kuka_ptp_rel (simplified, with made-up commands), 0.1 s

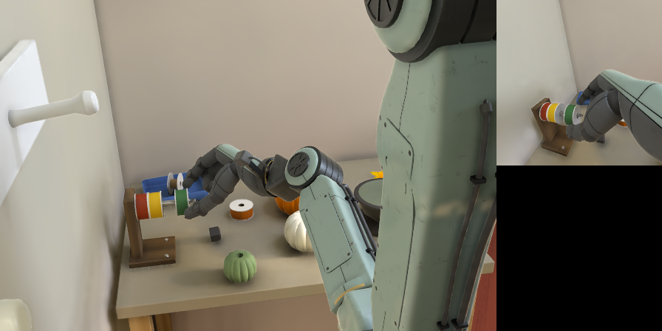R joints 23 -2 110 45 -53 6, 632 -37 117, 48 61 -62, 87 -42 26, 36, tips 20 18 149, 19 94 150, 8 52 89, -13 49 79. Torso joints 531. Camera -188 354 613, 76 -48 -44, -55 -83 -5

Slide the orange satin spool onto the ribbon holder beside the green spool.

PTP_REL {A1 0.72, A2 0.31, A3 0.94, A4 -0.98, A5 -1.58, A6 -0.20}
GRIP(37.7)
